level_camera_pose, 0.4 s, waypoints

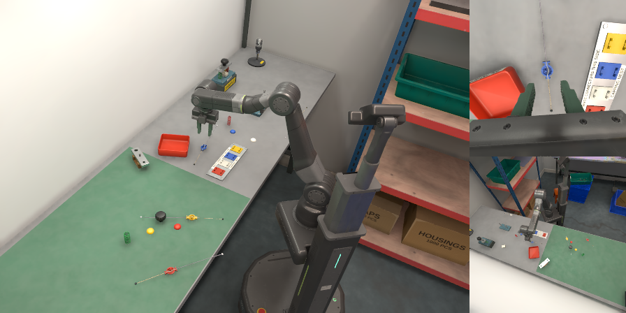R -45 1127 1448, 0 100 0, 95 0 -30, 40. Base. Camera 1228, 5 66 75, 100 -8 0
R489782612500600500595500470040 B500500500

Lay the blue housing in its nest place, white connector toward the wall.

R488803612500600500596500471040
